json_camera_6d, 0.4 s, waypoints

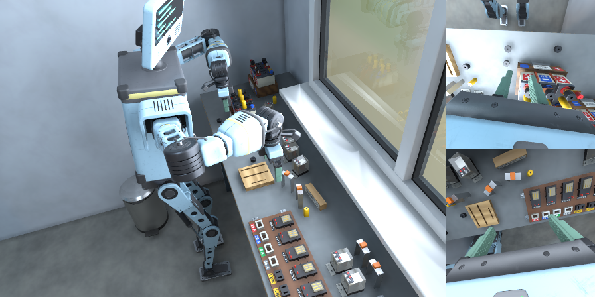R 173 64 1212, 15 74 66, 22 62 -75, 110. L 16 -201 1658, 16 74 66, -4 -66 75, 35. Base. Camera 1113, -15 -74 -65
{"right": {"position": [0.173, 0.064, 1.212], "rotation": [0.962, -0.262, 0.071, 0.225, 0.622, -0.750], "gripper": 0.110}, "left": {"position": [0.016, -0.201, 1.658], "rotation": [-0.987, 0.142, 0.079, -0.035, -0.661, 0.750], "gripper": 0.035}, "base": [0.000, 0.000, 0.000]}

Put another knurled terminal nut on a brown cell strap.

{"right": {"position": [0.173, 0.064, 1.212], "rotation": [0.962, -0.263, 0.071, 0.225, 0.623, -0.750], "gripper": 0.110}, "left": {"position": [0.018, -0.075, 1.700], "rotation": [-0.987, 0.093, 0.130, 0.036, -0.662, 0.748], "gripper": 0.035}, "base": [0.000, 0.000, 0.000]}
